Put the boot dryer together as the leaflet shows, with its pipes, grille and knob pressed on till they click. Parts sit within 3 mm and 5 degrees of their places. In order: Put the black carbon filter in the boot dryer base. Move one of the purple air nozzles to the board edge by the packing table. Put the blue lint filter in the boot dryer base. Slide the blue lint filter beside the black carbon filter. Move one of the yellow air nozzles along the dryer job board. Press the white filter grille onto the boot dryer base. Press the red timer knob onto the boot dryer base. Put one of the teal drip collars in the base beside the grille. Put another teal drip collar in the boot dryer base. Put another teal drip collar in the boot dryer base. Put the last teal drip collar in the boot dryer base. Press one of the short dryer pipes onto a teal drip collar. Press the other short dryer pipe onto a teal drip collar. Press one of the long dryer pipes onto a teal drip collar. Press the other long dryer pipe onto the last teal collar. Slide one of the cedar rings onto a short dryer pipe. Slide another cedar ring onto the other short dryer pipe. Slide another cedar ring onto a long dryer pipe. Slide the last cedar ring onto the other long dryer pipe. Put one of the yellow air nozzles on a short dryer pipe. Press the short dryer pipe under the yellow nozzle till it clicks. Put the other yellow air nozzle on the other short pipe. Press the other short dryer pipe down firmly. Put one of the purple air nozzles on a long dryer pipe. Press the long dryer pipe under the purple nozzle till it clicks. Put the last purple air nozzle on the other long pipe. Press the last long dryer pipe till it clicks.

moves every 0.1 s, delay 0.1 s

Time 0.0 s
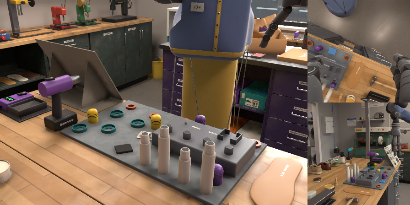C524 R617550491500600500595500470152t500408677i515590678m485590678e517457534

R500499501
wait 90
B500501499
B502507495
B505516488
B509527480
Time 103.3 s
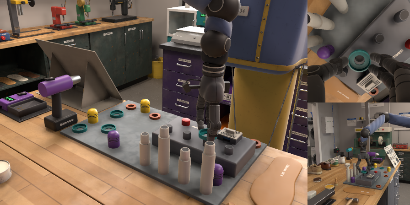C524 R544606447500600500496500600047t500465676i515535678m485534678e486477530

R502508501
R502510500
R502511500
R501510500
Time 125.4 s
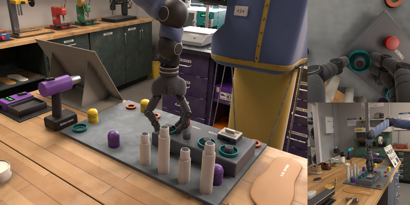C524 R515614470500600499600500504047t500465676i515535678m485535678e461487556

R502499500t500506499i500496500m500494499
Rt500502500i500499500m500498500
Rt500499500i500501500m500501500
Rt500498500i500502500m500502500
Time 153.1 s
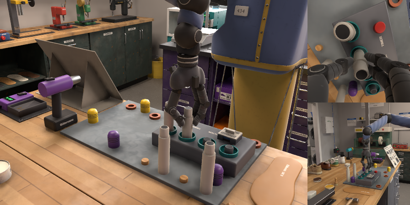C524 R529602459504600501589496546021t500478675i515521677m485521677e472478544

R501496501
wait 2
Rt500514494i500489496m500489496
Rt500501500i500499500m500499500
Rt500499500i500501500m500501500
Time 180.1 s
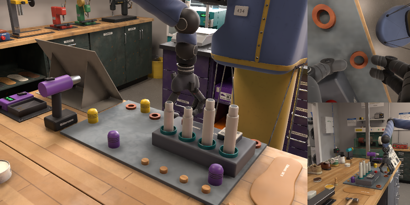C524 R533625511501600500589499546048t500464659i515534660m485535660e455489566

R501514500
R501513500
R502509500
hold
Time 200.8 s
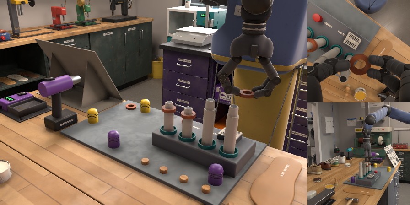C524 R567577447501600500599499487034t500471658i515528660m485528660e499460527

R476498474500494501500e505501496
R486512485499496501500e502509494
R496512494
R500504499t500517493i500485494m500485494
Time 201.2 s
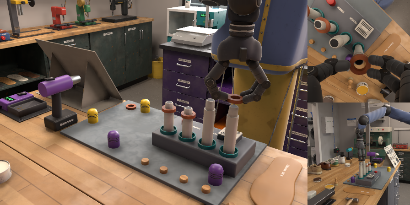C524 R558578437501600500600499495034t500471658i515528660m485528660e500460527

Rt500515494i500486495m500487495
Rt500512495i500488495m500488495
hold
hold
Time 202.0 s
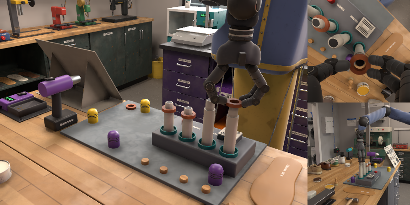C524 R558580437501600499600499495035t500471658i515528660m485528660e500461526

R502509501
R502510501
R502510500
R501509500
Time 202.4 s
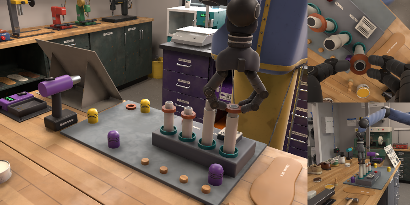C524 R558585437501600499600499495035t500471658i515528660m485528660e499464525

R501507500
R502505501
R502502501
hold
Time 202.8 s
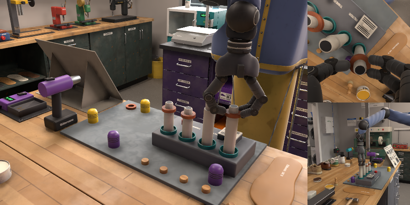C524 R558588437501600499600499495035t500471658i515528660m485528660e499467524

hold
Rt500506498i500494498m500494498
Rt500501500i500499500m500499500
Rt500499500i500501500m500501500
Rt500498500i500503500m500503500
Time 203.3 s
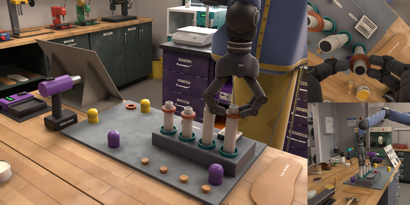C524 R558588437501600499600499495036t500470659i515529660m485528660e499467524

Rt500496500i500504500m500504500
Rt500494500i500505500m500505499
Rm500504500
Rt500498500
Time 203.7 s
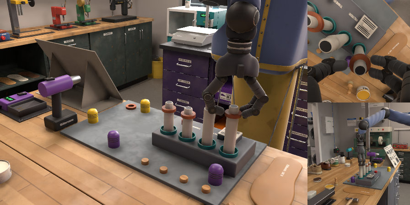C524 R558588437501600499600499495046t500465659i515534660m485533660e499467524

R501492500
R501479501e503488503
R495470509500498500500e497481511
R486469522500496500500e485479522
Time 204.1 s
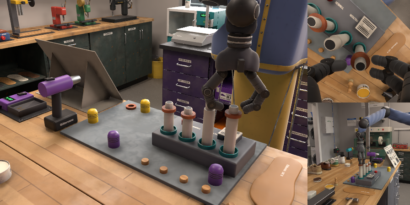C524 R557582438501600498600499495048t500464659i515535660m485534660e499464525

R476480534500496500500e473486530
R471497541501495500500e467496532
R469510544501494500500e465503532
R469514544501493500500e465505533
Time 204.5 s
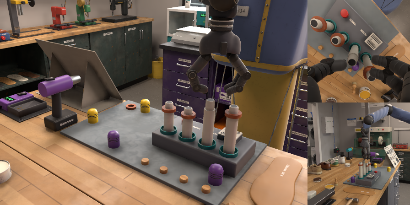C524 R548576450501600498600499501048t500464659i515535660m485534660e489457538

R469514545501494500500e466505535
R470514545501494500500e468505536
R470512544501494500500e469506536
R470512545501494500500e470507538
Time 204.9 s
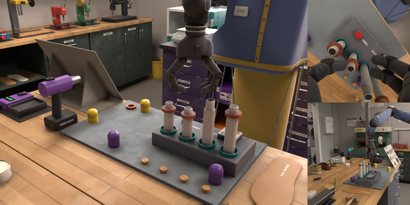C524 R534583470501600498599499511048t500464659i515535660m485534660e474458554

R469513544501494500500e472508539
R469513544501494500500e474508540
R469513545501494500500e474509542
R470513544501494500500e476510543
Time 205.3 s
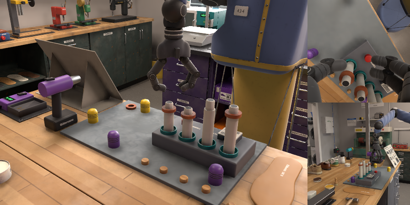C524 R520589489501600499598499520048t500464659i515535660m485534660e461461572

R470513544501494501500e478511543
R470513545501494501500e479511546
R470513544501494500500e480511548
R470513544501494500500e482513549
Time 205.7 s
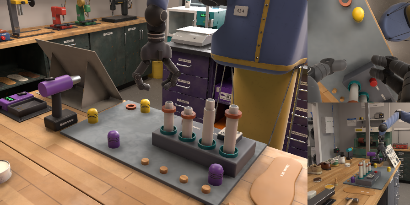C524 R504596511501600499595499530048t500464659i515535660m485534660e451465592

R469513544500494501500e484514551
R470513544500494501500e486516552
R470515544501494501500e488517550
R472519542501494500500e490519548
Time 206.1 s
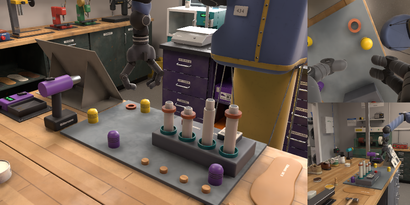C524 R490603530501600499592499539048t500464659i515535660m485534660e444470615

R475528536501495500500e491523539
R481539529501496501500e491529526
R488541519e491534516
R495534509500499501500e491539512
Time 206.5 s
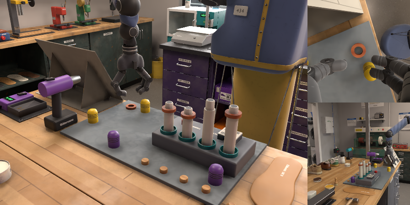C524 R481614543502600500589499545048t500464659i515535660m485534660e441480631

R499522503e493534509
R501509501e497518504
Re499506504
hold
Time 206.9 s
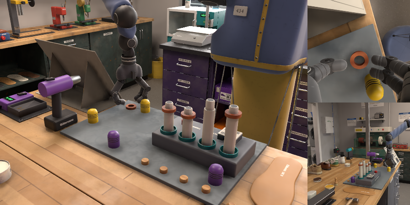C524 R479625546501600500589499546048t500464659i515535660m485534660e438492633

hold
R501506500e498514503
R501513500e496524506
R501514500e497521504
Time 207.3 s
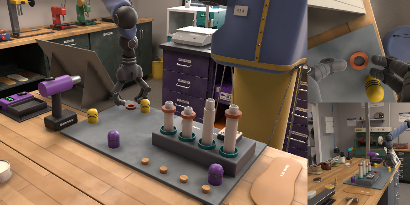C524 R479627546501600500589499546048t500464659i515535660m485534660e438494634

R501511500
R502505500
hold
hold
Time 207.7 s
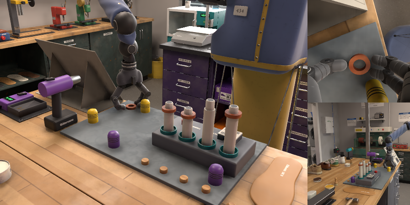C524 R479631546501600500589499546048t500464659i515535660m485534660e437499634

hold
R501500500t500504500i500496500m500496500
R501501500t500512500i500488500m500488500
Rt500511500
Rt500501500i500495500m500499500
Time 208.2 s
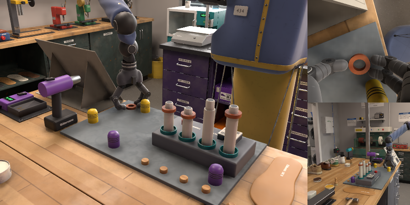C524 R479631546501600500589499546040t500468658i515531660m485530660e437499634

Rt500502498m500497498
Rt500510495i500493496m500491496
Rt500517492i500488494m500486494
Rt500518492i500486494m500485494
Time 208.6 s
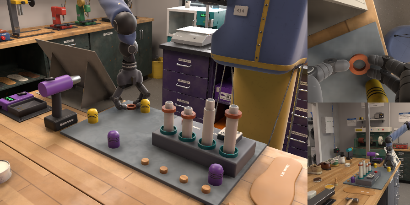C524 R479631546501600500589499546035t500470658i515527660m485528660e437500634

R501498500t500519492i500485494m500484494
R502488500
R503474498t500519491
R508462491i500484493e502481500
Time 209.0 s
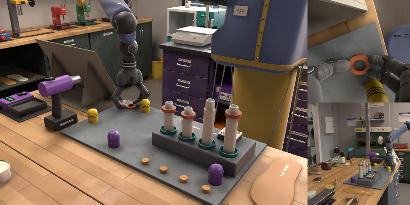C524 R479630546501600500589499546034t500471658i515527660m485528660e437499634

R514457481e503476487
R521462471e504478470
R526471462e504483459
R528477459e506484454
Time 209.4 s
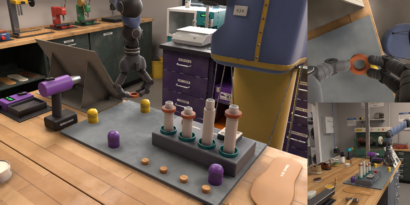C524 R484614538501600500589500546034t500471658i515527660m485528660e438489628

R529479458e509485451
R529480458e510486453
R530480458e512487454
R530480459e513488457
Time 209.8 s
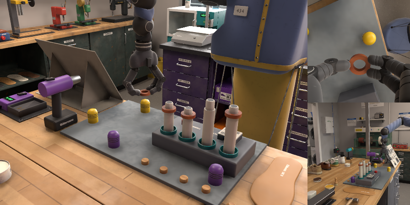C524 R496605520500600501589499546034t500471658i515527660m485528660e442482606

R530479458e515489457
R529480458e518485458
R529480458e525473457
R529480458e527473459
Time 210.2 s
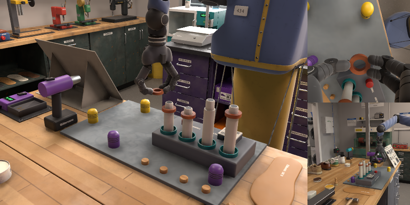C524 R508597502501600501589499546034t500471658i515527660m485528660e450475585

R530479459e525482462
R529480459e523490463
R529480458e524492463
R529481458e526493464
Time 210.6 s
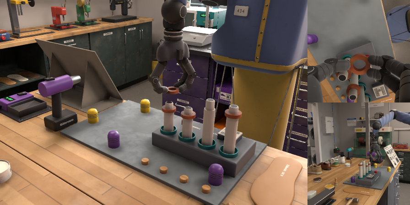C524 R520588484501600501589499546034t500471658i515527660m485528660e462465567

R530480458
R530479458
R529480458
R529481459e538483467
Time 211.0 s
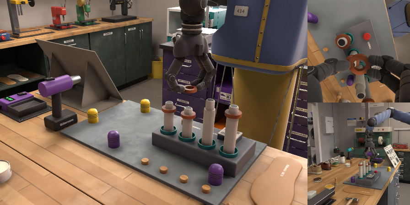C524 R532580465501600501589499546034t500471658i515527660m485528660e474461551

R527485462e542477470
R521498472e528492477
R512511485
R504512495
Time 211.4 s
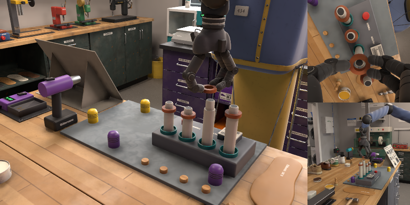C524 R543575449500600501589499546034t500471658i515527660m485528660e490455538

hold
hold
hold
hold
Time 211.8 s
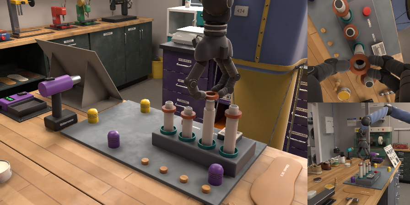C524 R543578448501600501589499546034t500471658i515527660m485528660e490457537

hold
R502502500
R501505500500501501500
R501507501
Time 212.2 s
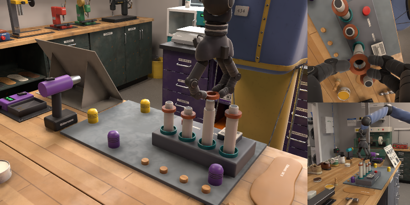C524 R544579448501600500589499546034t500471658i515527660m485528660e490457537

R502508501
R502509501
R502509500
R502509500
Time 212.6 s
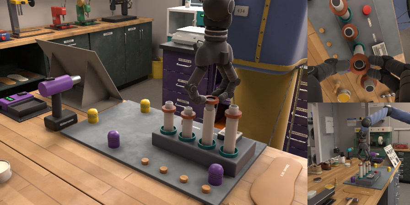C524 R544583448500600501589500545034t500471658i515527660m485528660e489459535

R502509500
R502508500
R502505500
R502502501
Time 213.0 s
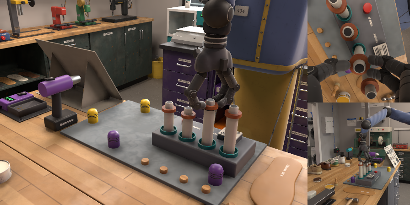C524 R544587448500600501589500545034t500471658i515527660m485528660e489462534

hold
hold
Rt500514493i500488495m500488495
Rt500505498i500496499m500496499
Rt500499500i500501500m500501500
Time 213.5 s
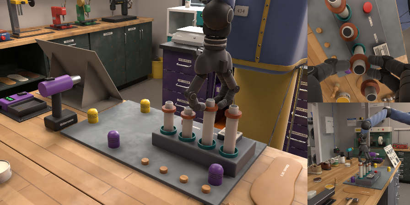C524 R544588448500600500589500545034t500471658i515527660m485528660e489463534

Rt500498500i500502500m500502500
Rt500497500i500504500m500503500
R501499500t500496500i500505500m500504500
Rt500495501i500505500m500505501
